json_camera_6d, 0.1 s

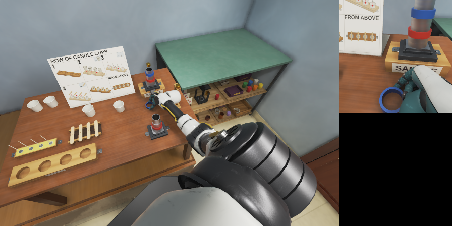R -125 -54 939, -57 58 58, -16 -78 61, 33, tips 15 12 124, 15 76 125, 6 44 74, -10 40 66, -21 39 59. Base. Head -45 52. Camera 721, 0 -62 -79
{"arm": {"position": [-0.125, -0.054, 0.939], "rotation": [-0.805, -0.253, -0.537, -0.162, -0.776, 0.609], "gripper": 0.033, "thumb": [0.015, 0.012, 0.124], "index": [0.015, 0.076, 0.125], "middle": [0.006, 0.044, 0.074], "ring": [-0.010, 0.040, 0.066], "little": [-0.021, 0.039, 0.059]}, "base": [0.000, 0.000, 0.000], "head": [-0.780, 0.904]}

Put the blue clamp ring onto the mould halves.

{"arm": {"position": [-0.125, -0.054, 0.939], "rotation": [-0.805, -0.253, -0.537, -0.162, -0.776, 0.610], "gripper": 0.017, "thumb": [0.016, 0.027, 0.123], "index": [0.017, 0.063, 0.123], "middle": [0.006, 0.044, 0.071], "ring": [-0.010, 0.040, 0.063], "little": [-0.020, 0.039, 0.056]}, "base": [0.000, 0.000, 0.000], "head": [-0.780, 0.904]}
